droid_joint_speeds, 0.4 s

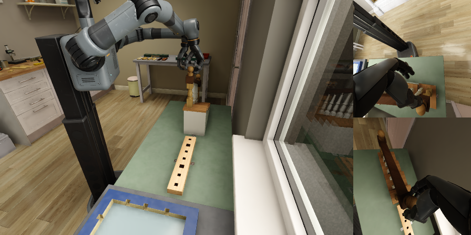R joints 120 34 -103 89 115 -68 53, 549 51 428, -43 -19 -88, 85 23 -47, 39, tips 17 19 123, 26 74 124, 6 74 124, -13 40 66. L joints 59 82 -54 92 103 -94 -137, 568 422 363, 47 9 -88, 82 33 47, 63, tips 17 -7 123, 27 -86 124, 6 -87 124, -13 -40 67. Torso joints 755. Base. Camera 391 -958 703, 6 86 -50, 100 -8 -2

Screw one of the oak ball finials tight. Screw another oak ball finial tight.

[0.01, 0.00, -0.02, 0.02, 0.00, 0.01, 0.03, 0.67, 0.000, 0.007, 0.000, -0.001, -0.002, 0.000, 0.000, -0.009, 0.000, 0.000, 0.000, 0.000, 0.00, 0.00, 0.00, 0.01, 0.00, 0.00, 0.00, 0.35, 0.000, 0.000, 0.000, 0.000, 0.000, 0.000, 0.000, 0.000, 0.000, 0.000, 0.000, 0.000, 0.001, 0.000, 0.000, 0.000]
